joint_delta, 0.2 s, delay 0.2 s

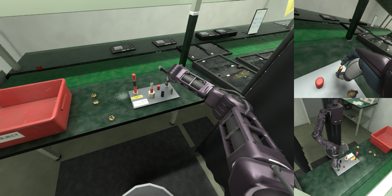R joints 67 36 -68 70 35 -65 91, 678 -237 807, 28 26 -93, 69 -72 0, 13, tips 12 22 104, 13 57 105, 5 37 62, -8 34 55, -18 33 50. Torso joints 548. Camera 123 -22 1274, 68 -10 -72, -15 -99 -1

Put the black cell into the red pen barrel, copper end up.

R499500500500499501501492t500505500i500495500r500500500l500500500
